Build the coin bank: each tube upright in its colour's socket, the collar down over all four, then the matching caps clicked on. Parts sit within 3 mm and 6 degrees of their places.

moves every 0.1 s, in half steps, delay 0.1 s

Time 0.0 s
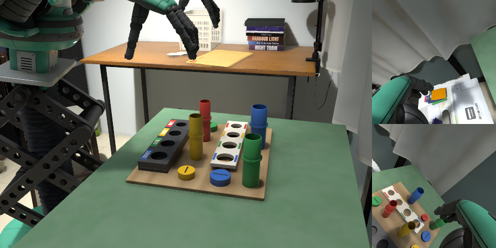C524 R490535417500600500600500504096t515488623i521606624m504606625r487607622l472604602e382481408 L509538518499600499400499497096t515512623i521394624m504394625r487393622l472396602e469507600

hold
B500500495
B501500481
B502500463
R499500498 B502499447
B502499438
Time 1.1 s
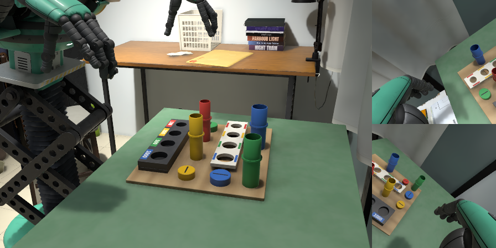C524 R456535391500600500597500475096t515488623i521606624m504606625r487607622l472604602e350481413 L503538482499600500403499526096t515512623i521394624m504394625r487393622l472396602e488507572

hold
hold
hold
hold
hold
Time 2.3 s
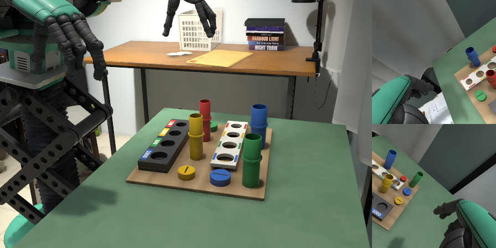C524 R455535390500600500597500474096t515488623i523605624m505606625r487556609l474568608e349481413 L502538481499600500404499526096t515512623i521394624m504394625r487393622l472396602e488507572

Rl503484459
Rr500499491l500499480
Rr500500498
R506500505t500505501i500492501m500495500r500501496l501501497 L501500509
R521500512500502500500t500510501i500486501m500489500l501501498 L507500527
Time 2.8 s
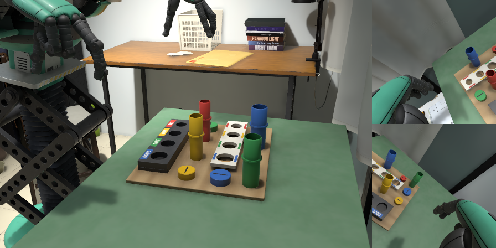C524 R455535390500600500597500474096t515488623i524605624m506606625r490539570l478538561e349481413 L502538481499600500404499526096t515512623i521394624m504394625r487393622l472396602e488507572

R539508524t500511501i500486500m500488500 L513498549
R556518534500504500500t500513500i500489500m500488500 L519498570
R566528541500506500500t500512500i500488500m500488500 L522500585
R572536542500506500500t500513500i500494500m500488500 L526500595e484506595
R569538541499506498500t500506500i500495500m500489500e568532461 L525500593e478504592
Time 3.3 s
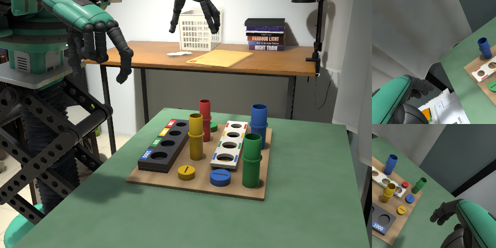C524 R468540398500600500596500471064t515506624i524583625m506587625r490540567l479539559e358482407 L507538498500600499404500526096t515512623i521394624m504394625r487393622l472396602e488509586

R557534535t500505500i500496500m500495500e560536467 L520500579e477504578
R551528533500504500500t500503500m500497500e555556468 L516498567
R546528526500504500500t500501500i500499500e552558473 L516498563
R545530522500506497500t500508500i500496500m500495499r500500498l500500499e552508490 L515500556
R548528525t500502500i500499500m500499500r500500499l500500501e559456507 L516500553
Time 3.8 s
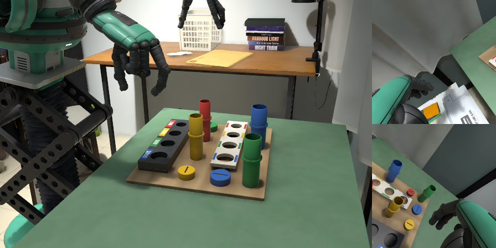C524 R484549406500600500594500466049t515514624i524579625m506578625r490540566l479539559e377493398 L512538518499600499404500526096t515512623i521394624m504394625r487393622l472396602e480511609

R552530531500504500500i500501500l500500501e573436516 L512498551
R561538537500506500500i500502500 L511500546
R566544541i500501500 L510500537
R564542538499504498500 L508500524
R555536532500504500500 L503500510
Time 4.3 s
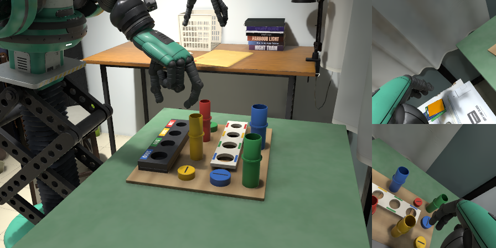C524 R498558415499600500593500463048t515515624i524579625m506578625r490540566l479539560e395481402 L515538529499600499404499526096t515512623i521394624m504394625r487393622l472396602e476511617

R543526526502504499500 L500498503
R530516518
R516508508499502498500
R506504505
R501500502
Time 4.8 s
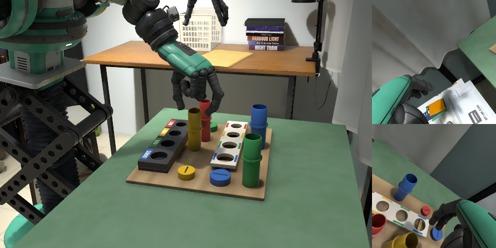C524 R507564420500600500592500460048t515515624i524579625m506578625r490540566l479539560e410479407 L515538530499600500404499526096t515512623i521394624m504394625r487393622l472396602e475511618

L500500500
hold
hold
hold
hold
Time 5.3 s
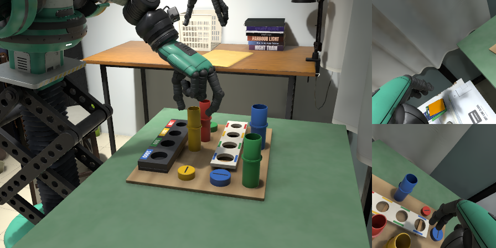C524 R507564420500600500592500460048t515515624i524579625m506578625r490540566l479539560e411479407 L515538530499600500404499526096t515512623i521394624m504394625r487393622l472396602e475511618

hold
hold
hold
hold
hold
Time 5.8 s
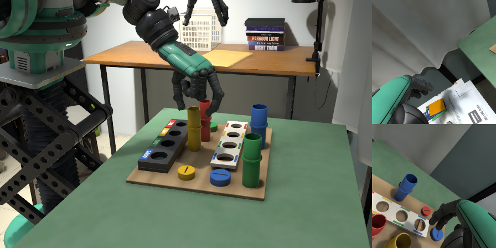C524 R507564420500600500592500460048t515515624i524579625m506578625r490540566l479539560e411479407 L515538530499600500404499526096t515512623i521394624m504394625r487393622l472396602e475511618

R500492510
R500486520
R497486534
R496494542
R496502540
R497508527e509508499
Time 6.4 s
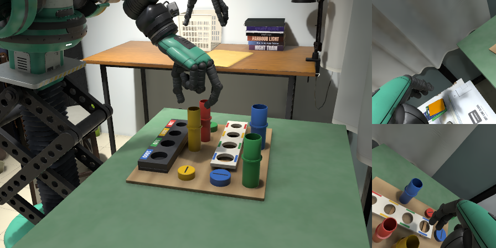C524 R507562426500600500592500460048t515515624i524579625m506578625r490540566l479539560e412477409 L515538530499600500404499526096t515512623i521394624m504394625r487393622l472396602e475511618

R499508516502500499500e505516494
R499506506e503516493
R498504501e498510494
Re498504497
hold
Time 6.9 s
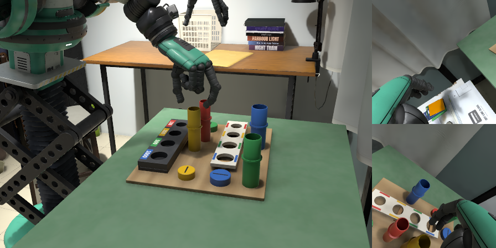C524 R506563430500600500592500460048t515515624i524579625m506578625r490540566l479539560e413479408 L515538529499600500404499526096t515512623i521394624m504394625r487393622l472396602e475511618

hold
R500516500t500505500i500495500m500495500
R500532500
R497542500498500501500t500505500i500495500m500495500
R499538498t500504500i500495500m500495500
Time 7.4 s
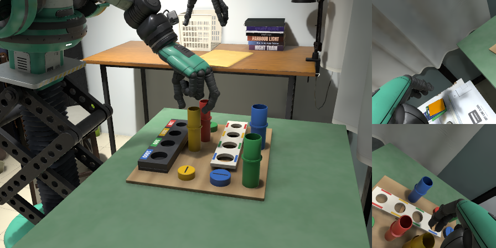C524 R506568430500600500592500460040t515519624i524575625m506574625r490540566l479539560e414480408 L515538530499600500404499526096t515512623i521394624m504394625r487393622l472396602e475511618

R500530500t500504500i500495500m500495500
R500518500t500504500i500495500m500495500
R498508501t500504500i500495500m500495500
Rt500504500i500495500m500495500
Rt500504500i500495500m500495500
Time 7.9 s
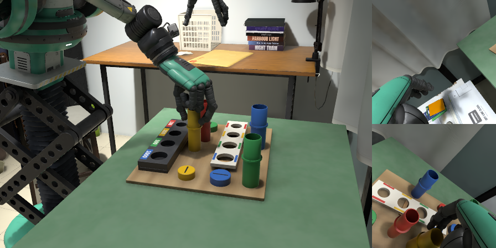C524 R506574430500600500592500460027t515524624i524567626m506567625r490540566l479539560e417483408 L515538530499600500404499526096t515512623i521394624m504394625r487393622l472396602e475511618

Rt500505500i500494500m500495500
Rt499500500i500499500m500497500
Rt500507499i499497499m500497499l500500499
R500498500t501514496i499494498m500495497r500500497l500500497
R500484500t502520494i499492497m500493496l501500497
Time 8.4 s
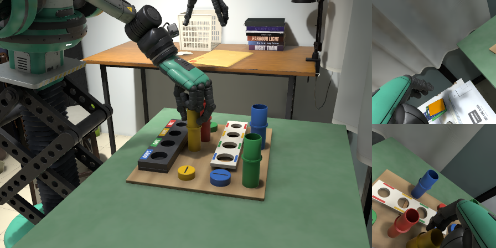C524 R506574430500600500592500460023t515525625i524564626m506563626r490540566l478539559e417483408 L515538530499600500404499526096t515512623i521394624m504394625r487393622l472396602e475511618

R500466500r500500497
R496446505i498490497m500491497r500500497l501501498
R487438512l501501498
R469446529t501517495r500500497l500500498
R455464544501500502500r500501497l500500498
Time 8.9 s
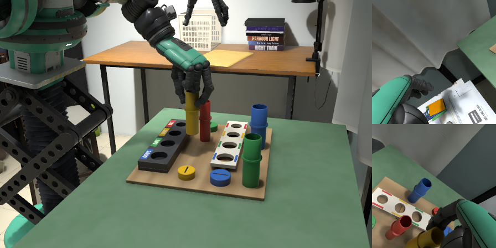C524 R504562432500600499592499460021t515528624i524564625m506563625r490540561l479540555e412479408 L515538530499600500404499526096t515512623i521394624m504394625r487393622l472396602e475511618

R452492547
R459516539r500501497l500501498
R475530523
R491532509
R498524501r500501499l500501498
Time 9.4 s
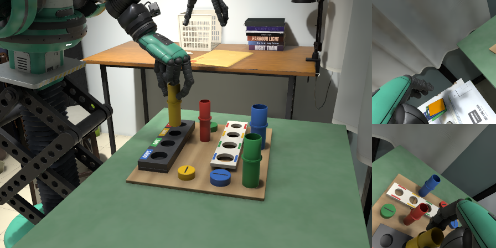C524 R495564441500600500592500460021t515528624i524564625m506563625r490541557l478541552e409477407 L515538530499600500404499526096t515512623i521394624m504394625r487393622l472396602e475511618

R500510500
R500502500
Rr500501499
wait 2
R498502501499500498500
R496504501498500497500
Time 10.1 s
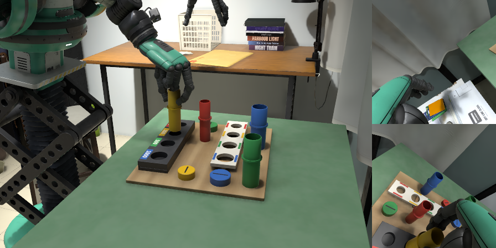C524 R495566441500600500592500460021t515528624i524564625m506563625r490543556l478542551e410478407 L515538530499600500404499526096t515512623i521394624m504394625r487393622l472396602e475511618

R496506501498500497500
R498508501
R500510500
R500512500
R499512498
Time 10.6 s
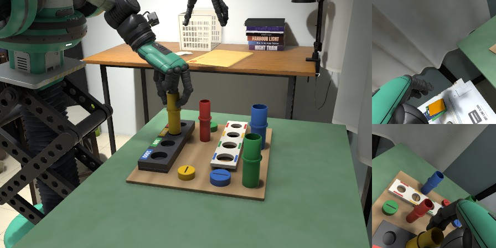C524 R494568441501600499592498460021t515528624i524564625m506563625r490543556l478542551e411479407 L515538530499600500404499526096t515512623i521394624m504394625r487393622l472396602e475511618

R499512498
R500510500
R498510501
R498508501
hold
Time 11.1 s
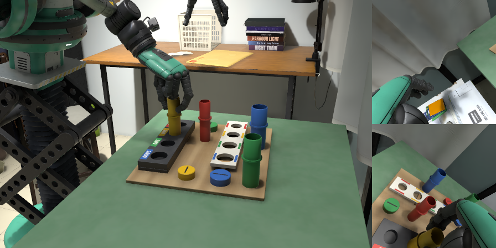C524 R494571441502600498592498460021t515528624i524564625m506563625r490543556l478542551e412480407 L515538530499600500404499526096t515512623i521394624m504394625r487393622l472396602e475511618

R500500500
hold
Rt502516496i499491498
Rt501507498i500496499m500496498
R500502500t500499500i500501500m500501500
hold
Rt500499500i499502500m500502500
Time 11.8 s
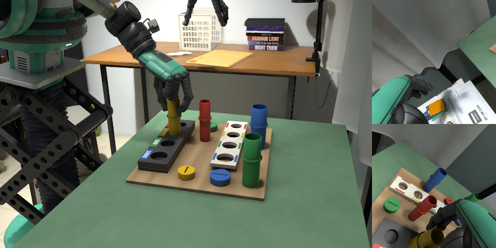C524 R495572441502600499592498460024t515526624i524565626m506564625r490543556l478542551e412480407 L515538530499600500404499526096t515512623i521394624m504394625r487393622l472396602e475511618

Rt500498500i500502500m500502500
Rt500496500i500504500m500504500
Rt500491500i500509500m500511500r500500503l501498504
Rt500490500i500511500m500513500r500499504l500499503
R500494500t499500500i500502500m500502500r500498507l501498506
R498480501t500499500i500503500m500503500r500499504l500499503
R501466504500498500500m500501500r500500504l500500503
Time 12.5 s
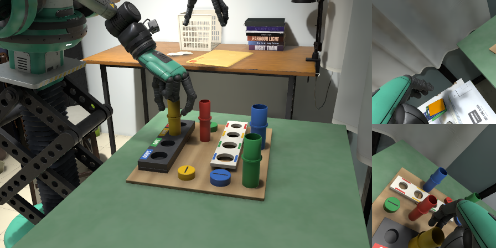C524 R494572441501600499592498460045t515517624i524576626m506577626r490541560l478540554e412480407 L515538530499600500404499526096t515512623i521394624m504394625r487393622l472396602e475511618

R509452516500496500500t500498500r500500502l500500502
R522446524501494502500r500500502
R544454523501494502500r500500502l500500502e523486518
R563474516501494502500r500500502e535506512
R566496502501494502500r500499501l501500501e541526505
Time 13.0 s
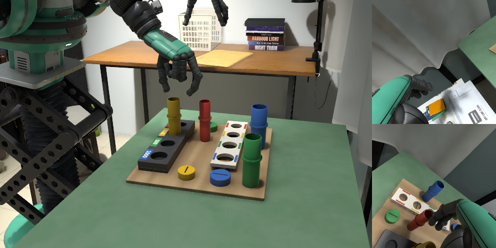C524 R499561445501600499593499463045t515517624i524577626m506578626r490541565l478540558e413476410 L515538530499600500404500526096t515512623i521394624m504394625r487393622l472396602e475511618

R556512489500494500500e533536498
R539516482e519526496
R524514482502496499500e510516497
R512506486e503508498
R504504492e500506497
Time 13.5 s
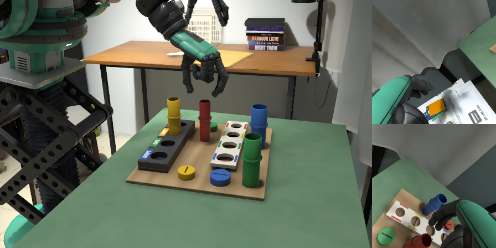C524 R512562443500600500595500468046t515517624i524577626m506578626r490540566l479540559e420482410 L515538529499600500404499526096t515512623i521394624m504394625r487393622l472396602e475511618

hold
hold
hold
R498516501t500503500i500496500m500496500
R498532501t500505500i500494500m500494500
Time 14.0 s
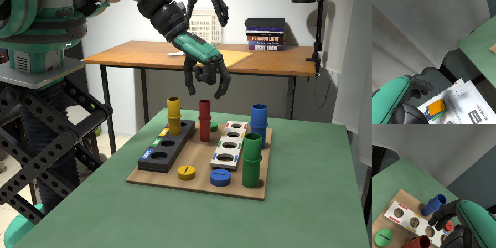C524 R513563442500600500595500468045t515517624i524577626m506577626r490540566l479540559e420483410 L515538530499600500404499526096t515512623i521394624m504394625r487393622l472396602e475511618

R497540500t500505500i500494500
R497538500t500504500i500494500m500494500
R498530501t500504500i500494500m500494500
R498520501t500504500i500494500m500494500
Rt500504500i500493500m500494500
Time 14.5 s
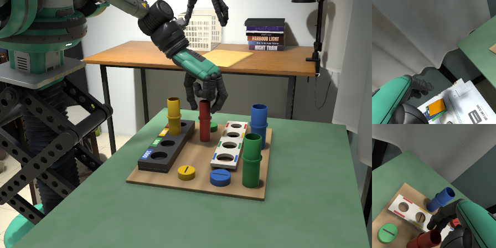C524 R512572442500600500595500468029t515523624i524568626m506568626r490540566l479540559e423486410 L515538530499600500404499526096t515512623i521394624m504394625r487393622l472396602e475511618

Rt500505500i500493500m500494500
R500500500t500505500i500493500m500494500
Rt499500500i500497500m500494500
Rt500507498i499496498m500497498
Rt501514496i498494497m500495497r500500497l500500498
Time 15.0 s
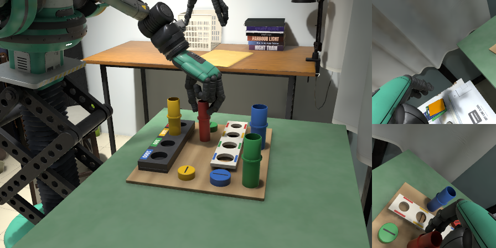C524 R512573442500600500595500468021t515525625i524560626m507561626r490540566l479540559e423486410 L515538530499600500404499526096t515512623i521394624m504394625r487393622l472396602e475511618

R498498501t502518495i499493497
R495482504i499493498m499494497r500500497l500500497
R489462508i499491498m499493497r500500497
R475446520t501516496m499492497l501501498
R460444534i498490497r500500497l501501498
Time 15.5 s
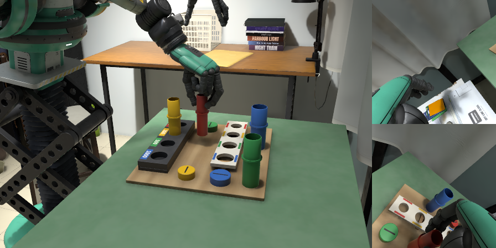C524 R511568444500600500595500468018t515528624i525561626m506561625r490540562l479540556e422485410 L515538530499600500404499526096t515512623i521394624m504394625r487393622l472396602e475511618

R450462543t502517496r500500497l500501498
R448488545t502518495l500500498
R458510535r500501497l500500498
R472520523l500500498
R485520511
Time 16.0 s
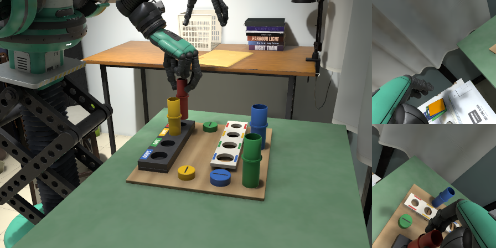C524 R499563453501600500595499468018t515528624i524560626m506561625r491540558l479541553e416480409 L515538530499600500404499526096t515512623i521394624m504394625r487393622l472396602e475511618

R494512505
Rr499501499l500501499
hold
hold
R500502500501500502500i498490496r500502500
R503504500504500499500
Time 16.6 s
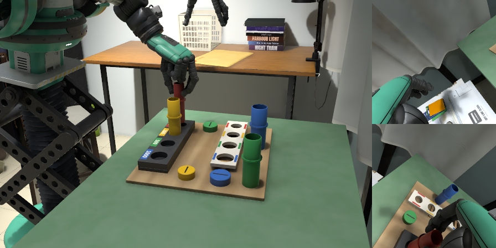C524 R498566454500600500595500468018t515528624i524560626m506561625r490542556l478542551e417481409 L515538530499600500404499526096t515512623i521394624m504394625r487393622l472396602e475511618

R504506499504500499500
R502508499
R500510500
R500512500
R500512500
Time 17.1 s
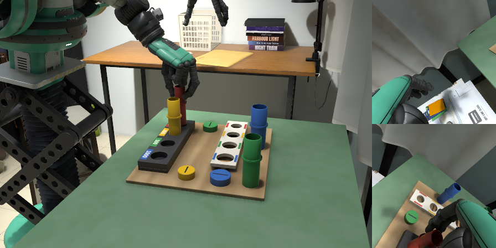C524 R498568454500600502595501468018t515528624i525560626m506561625r490543556l478542551e418482409 L515538530499600500404499526096t515512623i521394624m504394625r487393622l472396602e475511618

R500512500
R498510501
R498510501
hold
R499502498
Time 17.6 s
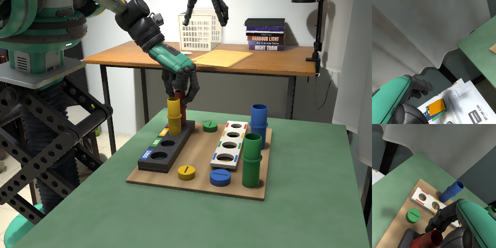C524 R498571455500600502595501468018t515528624i525560626m506561625r490543556l478542551e419483409 L515538530499600500404499526096t515512623i521394624m504394625r487393622l472396602e475511618

hold
R500500500
Rt502514496i498492497m500494497
R500500500t501505499i499497499m500498499
Rt500499500i500501500m500501500
Rt500499500i500501500m500501500
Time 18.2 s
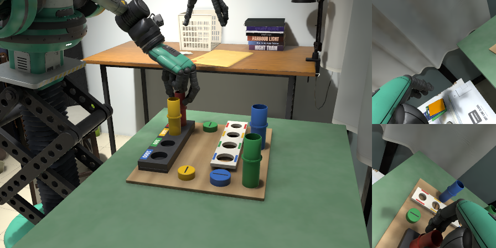C524 R498571454500600502595500468019t515527624i524561625m506561625r490543556l478542551e419483409 L515538530499600500404499526096t515512623i521394624m504394625r487393622l472396602e475511618

Rt500499500i500502500m500502500
R500502500t500498500i500502500m500502500
Rt500495500i500506500m500506500r500499501l500500501
R500500500t500491500i500512500m500511500r500498503l501498503
Rt500491500i500513500m500512500r500497504l501498505
R498490501t500501500i499503500m500502500r500498506l500499503
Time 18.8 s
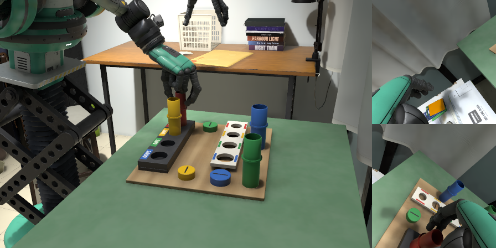C524 R498572454500600502595501468032t515521625i524568626m506569625r490542557l478541552e419484409 L515538530499600500404499526096t515512623i521394624m504394625r487393622l472396602e475511618

R498472501500498500500t500498500i499503500m500503500l500500502
R500448500500496500500t500494500i499507500m500507500r500500504l500500502
R503426498500494500500t500493500r500500502
R520424490500492500500r500500502l500500502e476482498
R556450472500492500500r500500502l500500502e502496503
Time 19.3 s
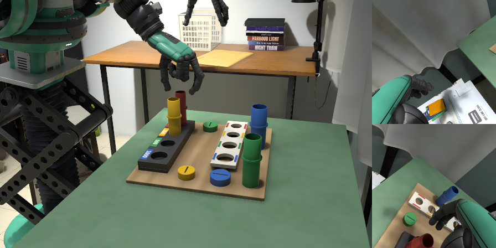C524 R498562454500600502596500470052t515513625i523580626m506580626r490540564l478540557e415480408 L515538530499600500404499526096t515512623i521394624m504394625r487393622l472396602e475511618

R586482455498492501500e531506512
R597504447497492500500
R599514446499492498500
R597518447499492498500l501499501
R593520451499492498500
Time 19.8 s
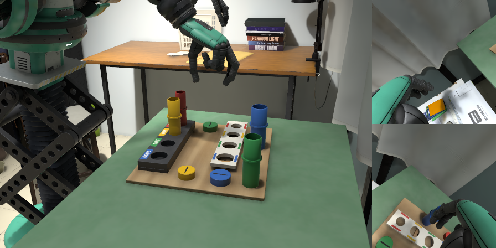C524 R519557444499600501598501478055t515512625i523582626m506582626r490540566l478540559e422482412 L515538530499600500404499526096t515512623i521394624m504394625r487393622l472396602e475511618

R583522455498492497500
R571522461498494497500
R553518471497496500500
R536514482499496498500
R521508488499498498500e512524503
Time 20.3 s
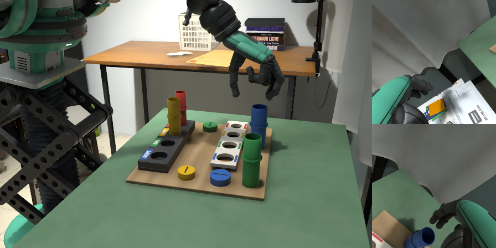C524 R539562433499600501599501484055t515512625i523582626m506582626r490540566l479539560e435490418 L515538529499600500404499526096t515512623i521394624m504394625r487393622l472396602e475511618

R510504493e506520498
hold
hold
hold
hold
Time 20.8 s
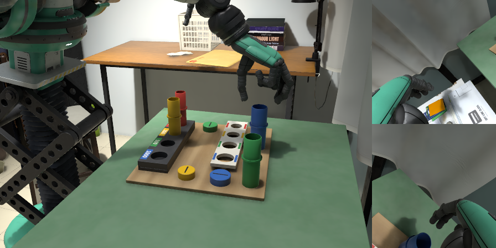C524 R542563431500600500599500485055t515512625i523582626m506582626r490540566l479539560e437494418 L515538529499600500404499526096t515512623i521394624m504394625r487393622l472396602e475511618

R500516503t500505500i500496500m500495500
R498532504
R498540504t500505500i500495500m500495500e503522498
R498536501t500504500i500495500m500495500e502524496
R499530498t500504500i500494500m500495500e503520498
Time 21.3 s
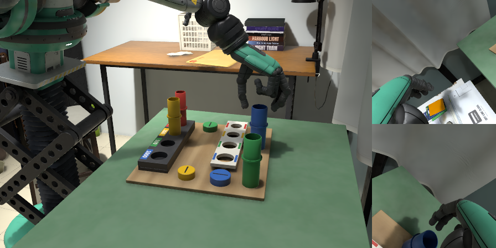C524 R542569432500600500599500485045t515517625i523577626m506576626r490540566l479539560e438498418 L515538530499600500404499526096t515512623i521394624m504394625r487393622l472396602e475511618

R500520500t500504500i500494500m500495500
Rt500504500i500494500m501495500
R498500501t500504500i500494500m501495500
Rt500505500i500494500m500494500
Rt500505500i500494500m500494500
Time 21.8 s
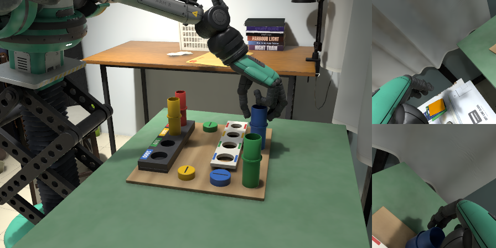C524 R542573432500600500599500485032t515522625i523569626m507569626r490540566l479539560e438499418 L515538530499600500404499526096t515512623i521394624m504394625r487393622l472396602e475511618

R500500500t500504499i500497499m500498499
Rt501511497i500496498m500496498r500500498l500501498
R500498500t501518496i499493498m499494497r500500497l500500497
R500480500t501519495i499492498m499492497l501500497
R497460500i499490498m500491497r500500497l501500497
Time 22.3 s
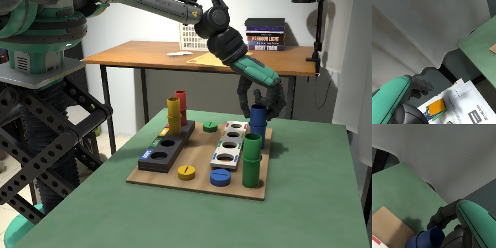C524 R542573432500600500599500485028t515524624i524567625m506567625r490540565l479539558e438499418 L515538530499600500404499526096t515512623i521394624m504394625r487393622l472396602e475511618

R482446496500502500500i499490497r500500497
R462444488r500500497l500500498
R438452478500504500500r500500497l500500498
R416466472500504500500
R406478469500504500500r500501497l500501498
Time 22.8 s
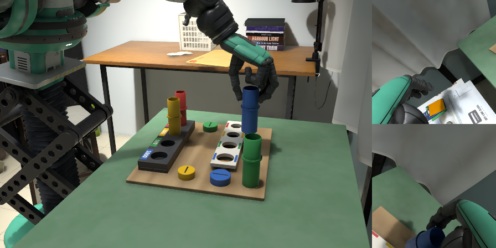C524 R535561429500600500599500483027t515524624i524566625m507567625r491540560l479539554e430492412 L515538530499600500404499526096t515512623i521394624m504394625r487393622l472396602e475511618

R405486470501504502500
R405494470e405514453
R403500468501502502500t502518496r499501499l500501499
R403506468501504502500
R406512472
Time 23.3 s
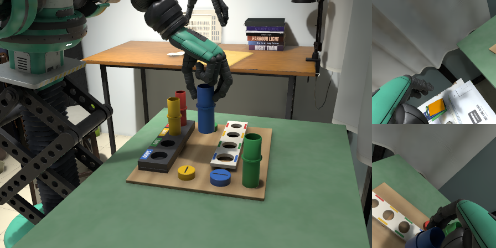C524 R510558421501600500598499480027t515524624i524566625m507567625r490541557l479540552e405493400 L515538530499600500404499526096t515512623i521394624m504394625r487393622l472396602e475511618

R415522475500502503500r500501499l500501499
R428526478500502503500
R448528483
R467526489501502502500
R481520494
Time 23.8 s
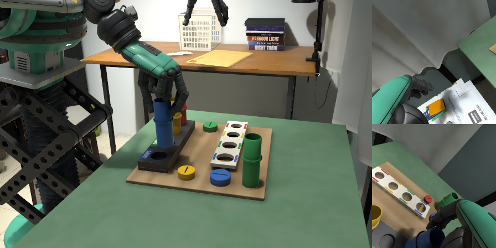C524 R490563415501600500597499478027t515524624i524566625m507567625r490542556l478542551e384504395 L515538530499600500404499526096t515512623i521394624m504394625r487393622l472396602e475511618

R490512497
hold
hold
hold
R500500500498500501500
R501504502497500502500
